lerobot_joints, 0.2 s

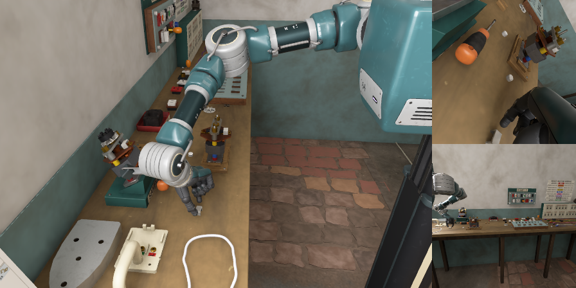R joints 80 -1 -116 68 -86 102 -18, 458 23 828, -25 2 -97, -10 -99 0, 18, tips 15 23 124, 15 70 125, 7 44 75, -10 40 66, -22 40 59. Torso joints 737. Base. Camera 344 642 1375, 9 -86 -51, -99 -10 0
{"j1.pos": 80.1, "j2.pos": -1.3, "j3.pos": -116.0, "j4.pos": 68.3, "j5.pos": -86.1, "j6.pos": 101.8, "j7.pos": -17.8, "grip.pos": 19, "thumb_x.pos": 15.0, "thumb_y.pos": 23.4, "thumb_z.pos": 124.3, "index_x.pos": 15.4, "index_y.pos": 69.8, "index_z.pos": 125.4, "middle_x.pos": 6.7, "middle_y.pos": 44.0, "middle_z.pos": 74.5, "ring_x.pos": -9.9, "ring_y.pos": 40.0, "ring_z.pos": 66.2, "little_x.pos": -21.7, "little_y.pos": 39.5, "little_z.pos": 59.2, "t1.pos": 736.6, "forward.pos": 0.0, "left.pos": 0.0, "turn_left.pos": 0.0}

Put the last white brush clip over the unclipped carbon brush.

{"j1.pos": 78.4, "j2.pos": -1.3, "j3.pos": -115.7, "j4.pos": 67.7, "j5.pos": -87.7, "j6.pos": 101.5, "j7.pos": -17.6, "grip.pos": 10, "thumb_x.pos": 16.0, "thumb_y.pos": 31.4, "thumb_z.pos": 123.3, "index_x.pos": 16.4, "index_y.pos": 62.8, "index_z.pos": 124.4, "middle_x.pos": 6.7, "middle_y.pos": 44.0, "middle_z.pos": 71.5, "ring_x.pos": -9.9, "ring_y.pos": 40.0, "ring_z.pos": 63.2, "little_x.pos": -20.7, "little_y.pos": 39.5, "little_z.pos": 57.2, "t1.pos": 737.3, "forward.pos": 0.0, "left.pos": -0.1, "turn_left.pos": 0.0}
